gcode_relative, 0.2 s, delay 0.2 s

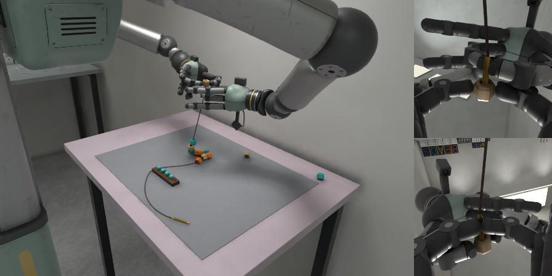R 440 -2 223, -33 95 0, -95 -33 1, 0, tips 0 -12 129, 23 84 143, 0 6 131, -23 78 145. L 440 -12 247, -32 -94 -8, 95 -31 -8, 21, tips 0 21 128, 23 -81 144, 0 -17 131, -23 -79 144. Base. Camera -137 -668 487, 60 67 -43, 75 -66 2

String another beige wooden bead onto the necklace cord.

T2 G91 G1 X0.0 Y0.0 Z0.0 A0.0 B0.0 C0.0 S25.5
T2 M100 (thumb) 0.0 -2.0 -0.2
T2 M100 (index) 0.0 -12.3 -7.2
T2 M100 (middle) 0.0 -1.8 -1.0
T2 M100 (ring) 0.0 -14.2 -8.1
